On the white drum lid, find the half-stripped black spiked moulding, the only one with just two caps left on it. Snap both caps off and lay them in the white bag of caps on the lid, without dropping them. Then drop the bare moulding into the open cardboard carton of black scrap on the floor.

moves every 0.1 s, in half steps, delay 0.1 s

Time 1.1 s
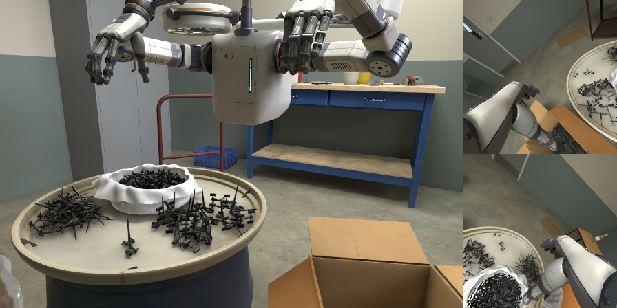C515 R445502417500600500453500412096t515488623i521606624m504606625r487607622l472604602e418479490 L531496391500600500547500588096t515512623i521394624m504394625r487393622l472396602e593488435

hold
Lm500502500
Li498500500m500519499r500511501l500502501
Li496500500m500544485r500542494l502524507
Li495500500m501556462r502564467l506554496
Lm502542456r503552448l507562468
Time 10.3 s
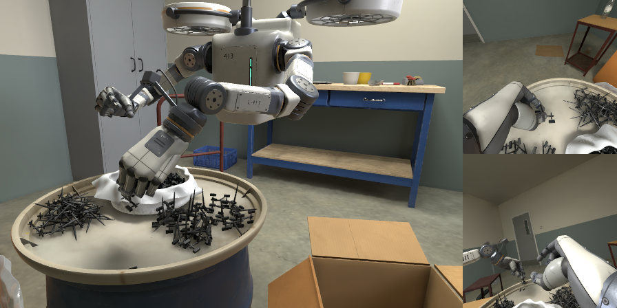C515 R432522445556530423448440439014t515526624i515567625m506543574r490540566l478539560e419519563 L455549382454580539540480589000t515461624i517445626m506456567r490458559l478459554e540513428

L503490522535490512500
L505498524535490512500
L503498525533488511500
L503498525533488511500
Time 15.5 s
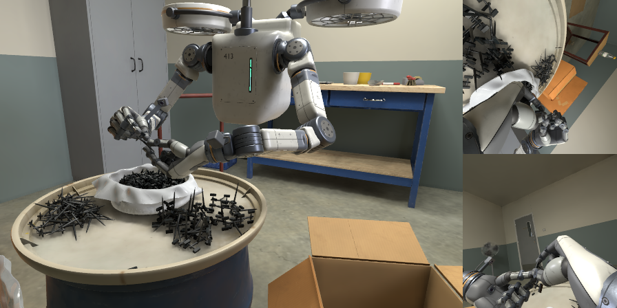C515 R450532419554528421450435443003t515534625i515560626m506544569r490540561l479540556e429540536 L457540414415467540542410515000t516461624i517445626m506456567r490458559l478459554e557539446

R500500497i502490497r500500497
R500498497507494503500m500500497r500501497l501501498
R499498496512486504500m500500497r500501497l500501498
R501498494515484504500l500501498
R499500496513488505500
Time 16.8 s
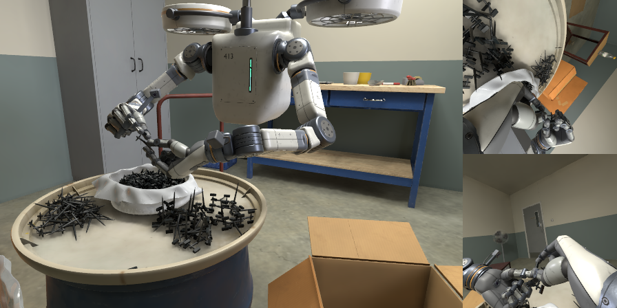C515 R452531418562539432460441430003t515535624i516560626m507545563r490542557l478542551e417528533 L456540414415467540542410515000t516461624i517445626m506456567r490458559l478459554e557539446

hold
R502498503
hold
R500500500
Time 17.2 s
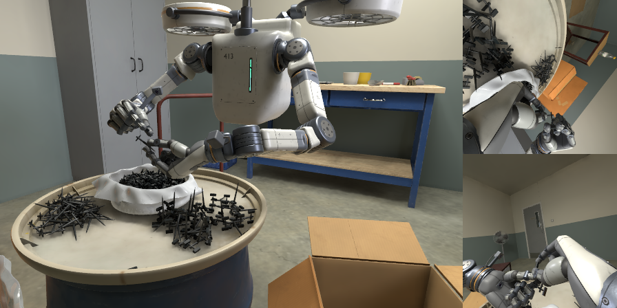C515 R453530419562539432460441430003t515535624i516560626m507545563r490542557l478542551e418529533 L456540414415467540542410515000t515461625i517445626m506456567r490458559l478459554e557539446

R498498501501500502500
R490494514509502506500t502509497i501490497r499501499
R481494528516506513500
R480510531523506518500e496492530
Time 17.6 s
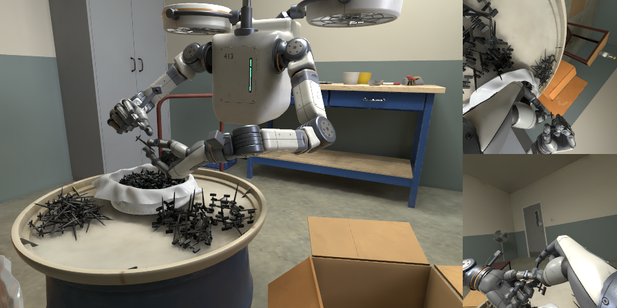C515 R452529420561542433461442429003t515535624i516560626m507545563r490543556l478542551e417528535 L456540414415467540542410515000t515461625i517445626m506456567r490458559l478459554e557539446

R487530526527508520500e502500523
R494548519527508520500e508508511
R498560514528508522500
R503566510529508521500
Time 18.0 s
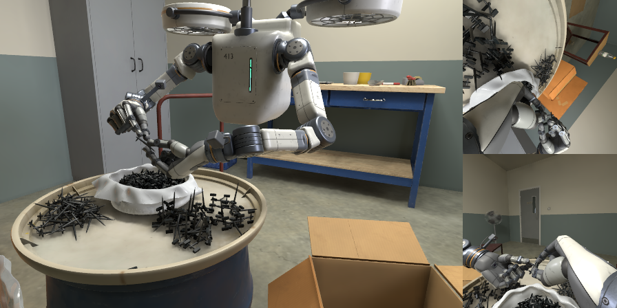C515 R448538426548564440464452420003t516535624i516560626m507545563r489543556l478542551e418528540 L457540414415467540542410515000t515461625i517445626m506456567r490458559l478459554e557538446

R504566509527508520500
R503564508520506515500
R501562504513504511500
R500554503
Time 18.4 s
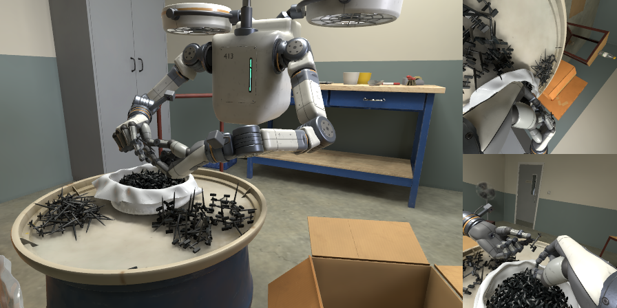C515 R448553428536579451466462414003t516535624i516560626m507545563r489543556l478542551e421532539 L456540414415467540542410515000t515461625i517445626m506456567r490458559l478459554e557538446

R501546502501500502500
R500532500
R500520500e511512502
R500514500t499509498e510510503
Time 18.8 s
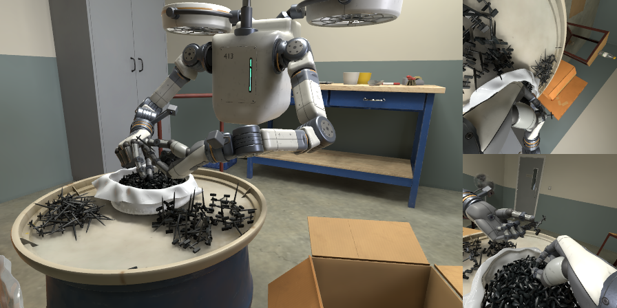C515 R448560429535580451466462414002t517536624i516560626m507545563r489543556l478542551e424535539 L457540414415467540542410515000t515461625i517445626m506456567r490458559l478459554e557539446

Re506506501
R500508500
hold
hold
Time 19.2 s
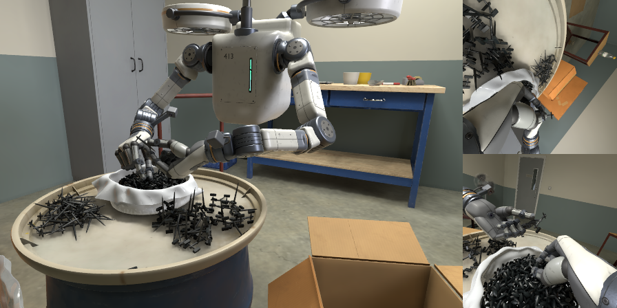C515 R448562429535580452466462414003t516535625i516561626m507545563r489543556l478542551e425536539 L456540414415467540542410515000t515461625i517445626m506456567r490458559l478459554e557539446

hold
hold
R499498498
hold
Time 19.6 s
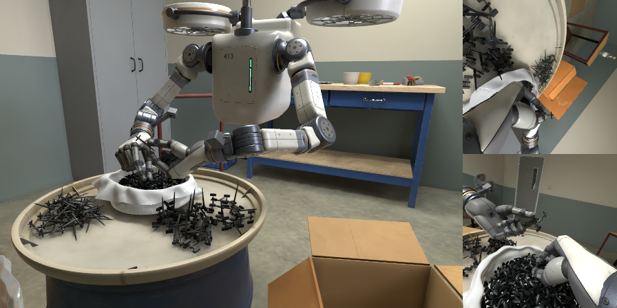C515 R448562429534580451466462414003t516535625i516560626m507545562r489543556l478542551e424536539 L456540414415467540542410515000t515461625i517445626m506456567r490458559l478459554e557539446

R500498500
hold
hold
Rt500508497m500500501
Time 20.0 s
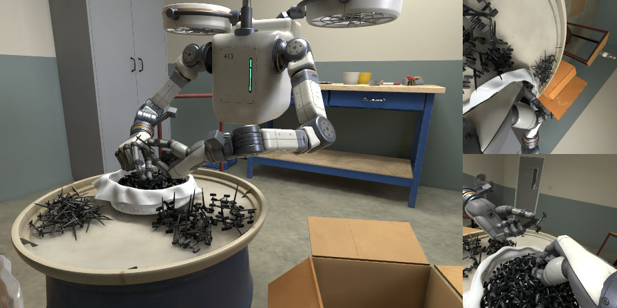C515 R448562429534580451466462414003t515535625i516560626m507545562r489543556l478542551e424536539 L457540414415467540542410515000t515461625i517445626m506456567r490458559l478459554e557539446

Rt500503498i501495498m500500503r500499502l501499502
Rt500496499i500502499m500497506r500499505l501497504 Lt501494498i500505499
Rt500493500i499506500m500499510r500498509l501498507
Rt500493500i499507500r500498507
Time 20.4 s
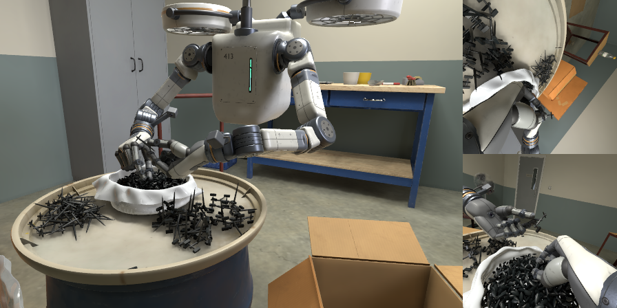C515 R448562429534580451466462414005t515533624i516561625m507543567r490542559l478540554e424535539 L456540414415467540542410515000t515460624i516445626m506456567r490458559l478459554e557539446

hold
Rt500496500i500501500m499500502r500500502l500500502 Lt501497499i501504498
Rr500500501
Rt499497501m500500501 Lm500500501r500500501
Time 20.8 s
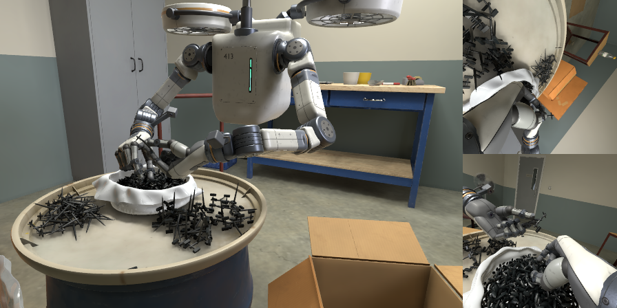C515 R448562429534580451466462414012t516528624i515567625m506543574r490541565l478539559e424535539 L456540414415467540542410515000t515461624i516445626m506456567r490458559l478459554e557539446

Rt499497501 Ll500501501
Rt499497501
hold
hold
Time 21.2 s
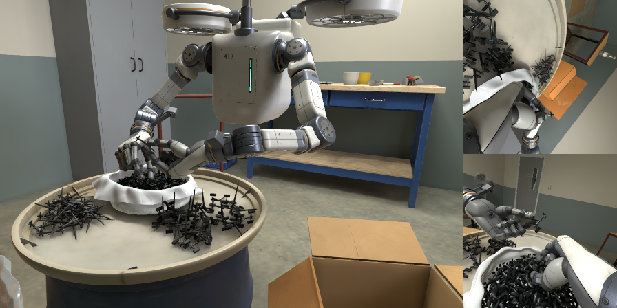C515 R448562429534580451466462414013t516527624i515567625m507543574r490540566l478539560e424535539 L456540414415467540542410515000t516461624i516445625m506456568r490458560l478460555e557539446

R500484500t499496501i500501500
R500464500499500498500
R498454501495500496500t499498500
R497454502488500494500t500502499
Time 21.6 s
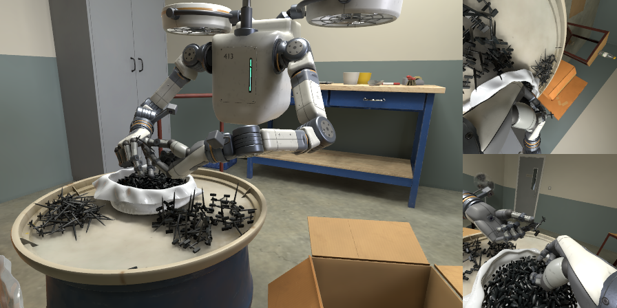C515 R448557429535580451466462414017t515524625i515567625m507543574r490540566l478539560e423534539 L456540414415467540542410515000t516461624i516445625m506456568r490458560l478460555e557539446

R495464506479498488500e503500525
R493472507473498482500e514508534
R491478509470498482500e516508533
R490478510468500483500e512502528
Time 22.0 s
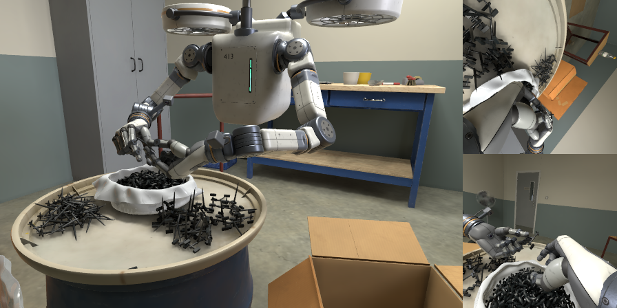C515 R447549430543567439462452421015t515526624i515567625m507543574r490540566l478539560e424534545 L456540414415467540542410515000t516461624i516445625m506456568r490458560l478460555e557539446

R489480508468500483500e503496522
R490480507470500482500
R490480507470500482500
R495480506470498482500
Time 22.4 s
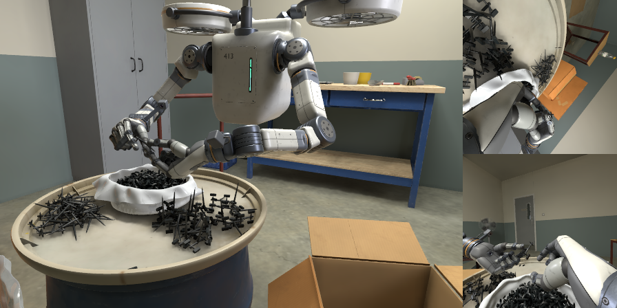C515 R445543431550545426455441433015t515526624i515567625m507543574r490540566l478539560e424533549 L456540414415467540542410515000t516461624i516445625m506456568r490458560l478460555e557538446

R499486498475498486500
R506494488483500490500
R515500480 Lt500495498i500503499l501500500
R515506477497500500500
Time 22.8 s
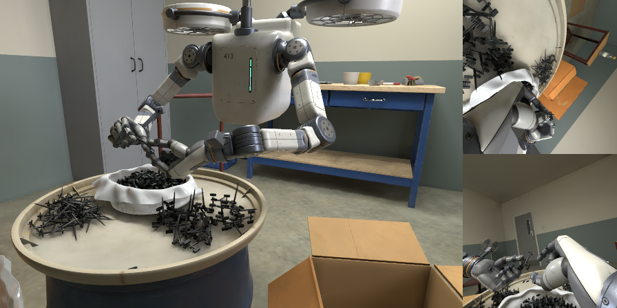C515 R445540430554529421450435442015t515526624i515567625m507543574r490540566l478539560e424533547 L456540414415467540542410515000t516461624i516445625m506456568r490458560l478460555e557538446

R510506486
R504502495
hold
R500500500
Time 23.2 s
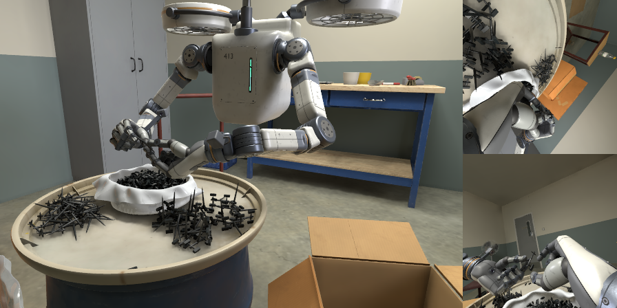C515 R448541427554528421450435443015t515526624i515567625m507543574r490540566l478539560e426536544 L456540414415467540542410515000t515460624i516444626m506456568r490458560l479460555e557538446

Ri500499500
R504500492504502495500t500505499i500494499m500500499l501500499
R508502484507502493500t500499500i500499500m499500500l501500500
R510502483505502494500t501506499i501494499m500500499r500500499l501500499
R508502484t500499501i500502501m500500501r501500500l500500501
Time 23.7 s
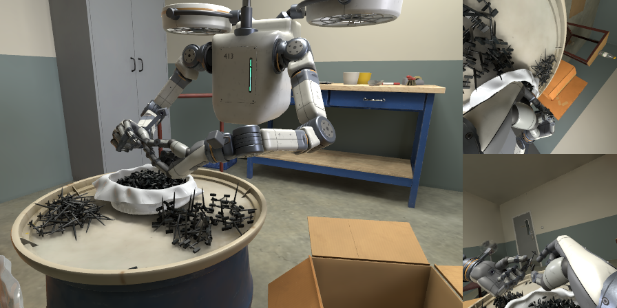C515 R449541425554528421448438442011t515528624i515564625m506543574r490540566l479539559e427537543 L457540414415467540542410515000t515460624i516444626m506456568r490458560l479460555e557538446

R510504486
R510504486r500500501
R507504493i499501500
hold
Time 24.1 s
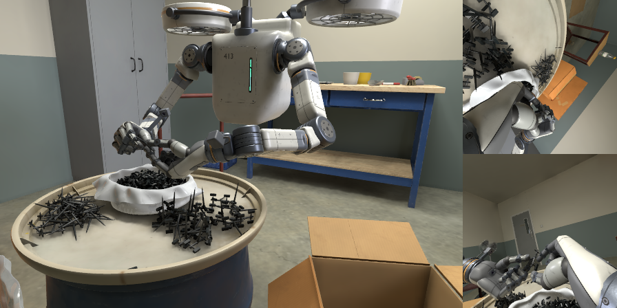C515 R451542422554528421447439442012t515528625i516566626m506543575r490540566l479539560e430540539 L456540414415467540542410515000t515460624i516444626m506456568r490458560l479460555e557538446

hold
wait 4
R498502501
hold
hold
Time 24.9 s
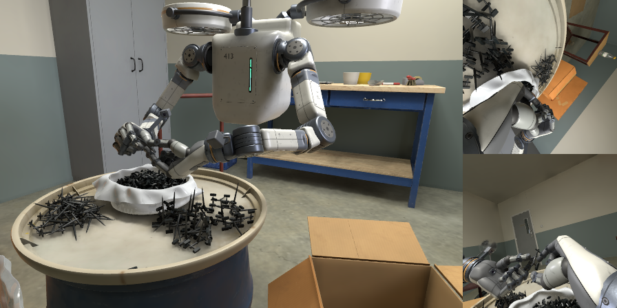C515 R451543422554528421447439442013t515527625i515566626m506543575r490540566l479539560e430540540 L456540414415467540542410515000t515460624i516444626m506456568r490458560l479460555e557538446

hold
R500500503
R498500504
R498500504
hold
Lt500497499i501504499
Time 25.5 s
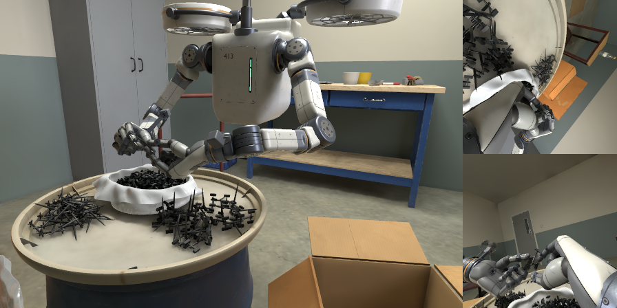C515 R450543423554529421447439442013t515527625i515566626m506543575r490540566l479539560e430540540 L456540414415467540542410515000t515460624i516444626m506456568r490458560l479460555e557538446

hold
Rt500507500i501494500
hold
R500498500i501493500
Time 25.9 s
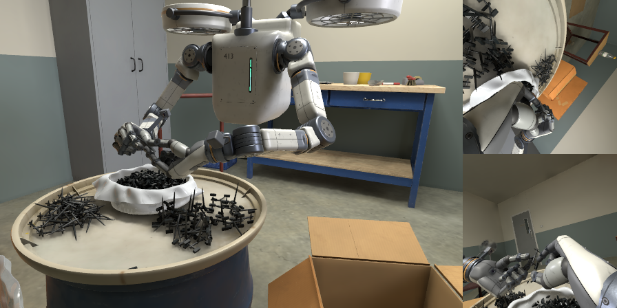C515 R450543423554528421447439442006t515532625i516562626m506543575r490540566l479539560e430540540 L456540414415467540542410515000t515461624i517445626m506456568r490458560l479460555e557538446

Rt500506500i500493500
Rt500503499i500496499m500500499l500500499
Rt501506498i501495498m500500497r500500498l500500498
Rr500500497l501500497
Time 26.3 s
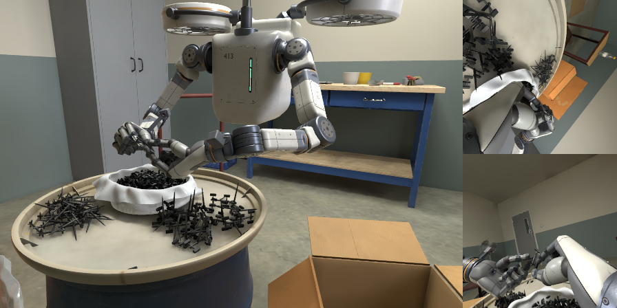C515 R450542423554529421447439442004t515533625i515560626m506543574r490540566l479539560e430540540 L457540414415467540542410515000t515461624i517445626m506456568r490458560l479460555e557538446

Rm500500497
Rm500500497r500500497l501500497
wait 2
Rt500504499m500500498r500501498l500501499
hold
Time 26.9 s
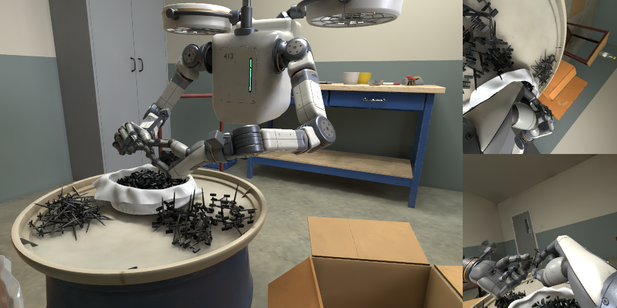C515 R450542423554529421447439442003t515534625i516560626m507544569r490540562l479539556e430540540 L457540414415467540542410515000t515461624i517445626m506456568r490458560l479460555e557538446

hold
Rt500502499i500498499m500500501r500500501
Rt500501500i500501500l500499500
Rt500498500i500502500
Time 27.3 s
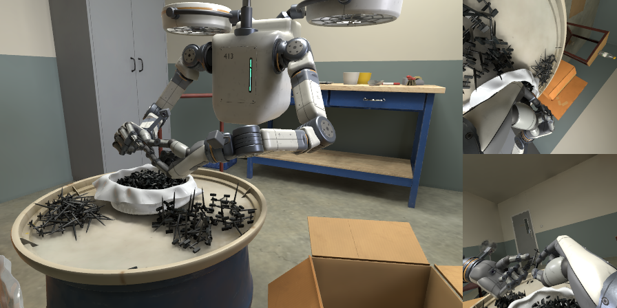C515 R450542423554529421447439442004t515533625i516560626m507544568r490541561l479540555e430540540 L456540414415467540542410515000t515461624i517445626m506456568r490458560l479460555e557538446

Rt500496500i500504500
Rt500496500
Ri499503500m500500501l501500501
Rm500500502r500500502l500500502
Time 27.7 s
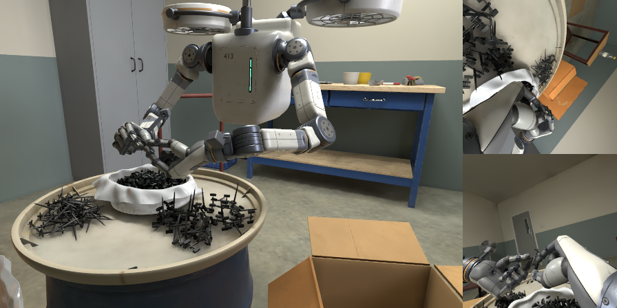C515 R450542423554528421447439442010t515529625i516564626m507544570r490541562l479539555e430540540 L456540414415467540542410515000t515461624i517445626m506456568r490458560l479460555e557538446

Rm500499503l500500503
R502500499m500499503r500499503
R503502498m500500502r500500502
Ri500499500m500501502r500500502l500500502
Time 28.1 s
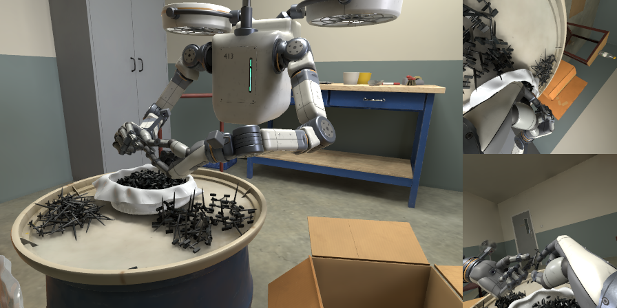C515 R451542422554529421447439442010t515529625i515565626m507543573r490540565l478539558e430540540 L456540414415467540542410515000t515461624i517445626m506456568r490458560l479460555e557538446

hold
hold
Rt500506500i500494500
hold
Rt500506500i501493500
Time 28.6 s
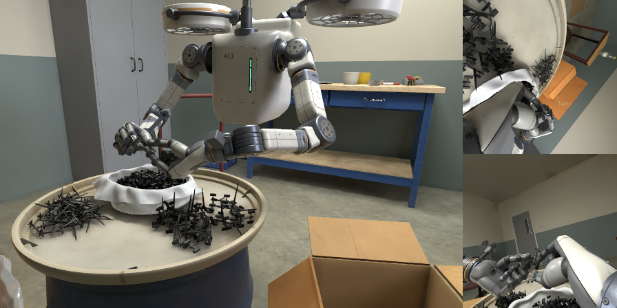C515 R451542422554528421447439442005t515532625i515561626m507544574r490541566l478539559e430540540 L456540414415467540542410515000t515461624i517445626m506456568r490458560l479460555e557538446

Rt500501499i500497499
Rt501505498i501494498m500500499r500500499l501500499
Rm500500497r500500497l501500497
Rt501507499i501494499
